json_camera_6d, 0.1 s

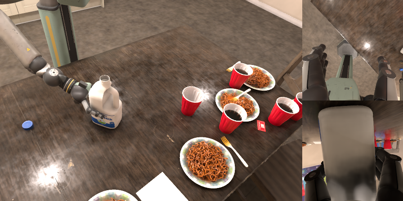R -186 19 931, 86 48 16, 26 -70 67, 85, tips 0 -57 145, 23 45 147, 0 45 147, -23 45 147. L 29 -619 1091, -10 67 74, -13 73 -68, 126, tips 0 76 145, 23 -74 147, 0 -74 147, -23 -74 147. Camera 805, 10 -67 -73
{"right": {"position": [-0.186, 0.019, 0.931], "rotation": [-0.436, 0.530, 0.727, 0.263, -0.697, 0.666], "gripper": 0.085, "thumb": [0.000, -0.057, 0.145], "index": [0.023, 0.045, 0.147], "middle": [0.000, 0.045, 0.147], "ring": [-0.023, 0.045, 0.147]}, "left": {"position": [0.029, -0.619, 1.091], "rotation": [0.987, 0.162, -0.011, -0.127, 0.726, -0.676], "gripper": 0.126, "thumb": [0.000, 0.076, 0.145], "index": [0.023, -0.074, 0.147], "middle": [0.000, -0.074, 0.147], "ring": [-0.023, -0.074, 0.147]}}

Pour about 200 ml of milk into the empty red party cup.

{"right": {"position": [-0.184, 0.006, 0.915], "rotation": [-0.431, 0.536, 0.726, 0.264, -0.695, 0.669], "gripper": 0.070, "thumb": [0.000, -0.015, 0.140], "index": [0.023, 0.018, 0.143], "middle": [0.000, 0.019, 0.143], "ring": [-0.023, 0.020, 0.144]}, "left": {"position": [0.028, -0.620, 1.091], "rotation": [0.987, 0.161, -0.013, -0.127, 0.725, -0.677], "gripper": 0.126, "thumb": [0.000, 0.076, 0.145], "index": [0.023, -0.074, 0.147], "middle": [0.000, -0.074, 0.147], "ring": [-0.023, -0.074, 0.147]}}
